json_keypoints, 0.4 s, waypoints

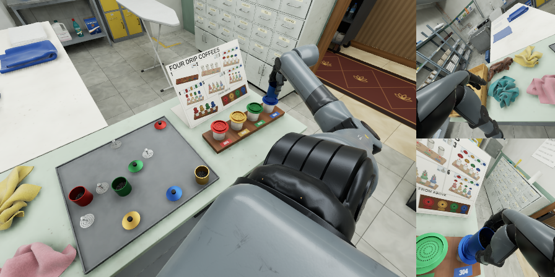R 300 -817 158, 0 1 -100, 65 -76 -1, 45, tips 16 17 123, 26 79 125, 6 78 124, -14 43 56. L 430 465 364, 0 0 -100, -98 -19 0, 96, tips 17 13 122, 29 -106 123, 6 -107 125, -18 -107 121. Base. Head -52 50. Camera 98 -61 660, 39 -50 -77, -79 -62 0
{"right": {"points": [300.0, -818.5, 277.8, 279.1, -792.4, 157.9, 321.9, -841.9, 157.6], "thumb": [16.1, 16.8, 123.4], "index": [26.5, 79.2, 124.9], "middle": [5.6, 78.2, 124.2], "ring": [-13.6, 43.0, 56.4]}, "left": {"points": [430.2, 465.7, 484.0, 372.7, 454.5, 364.3, 486.6, 476.0, 363.8], "thumb": [16.9, 12.7, 121.9], "index": [29.1, -106.0, 123.5], "middle": [5.6, -106.9, 124.6], "ring": [-18.0, -107.0, 121.0]}, "base": [0.0, 0.0, 0.000], "head": [-0.906, 0.881]}

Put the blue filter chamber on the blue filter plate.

{"right": {"points": [300.8, -817.7, 271.6, 284.9, -797.2, 151.8, 317.8, -835.3, 151.4], "thumb": [16.9, 29.8, 121.5], "index": [26.5, 72.3, 124.4], "middle": [5.6, 71.8, 123.3], "ring": [-13.5, 43.1, 56.4]}, "left": {"points": [429.8, 466.0, 483.7, 372.3, 454.8, 364.0, 486.3, 476.3, 363.5]}}
